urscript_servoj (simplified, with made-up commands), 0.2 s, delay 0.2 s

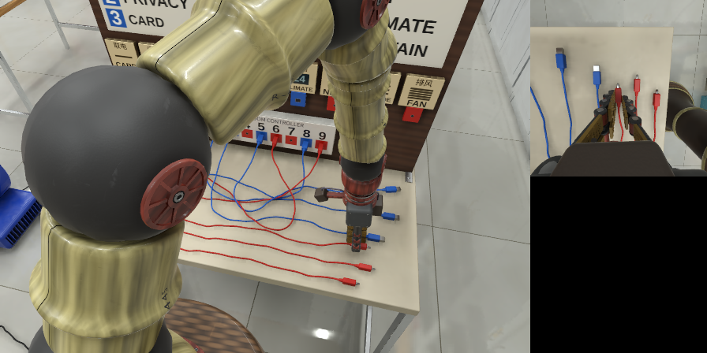R joints 31 24 44 90 -19 19 78, 468 -302 45, 0 -12 -99, -100 2 0, 12. Torso joints 313. Camera -42 -175 820, 66 12 -74, 17 -99 -1
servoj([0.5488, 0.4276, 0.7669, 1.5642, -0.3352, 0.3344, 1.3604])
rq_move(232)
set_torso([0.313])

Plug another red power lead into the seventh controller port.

servoj([0.4893, 0.3494, 0.7130, 1.6533, -0.2761, 0.3605, 1.0965])
rq_move(255)
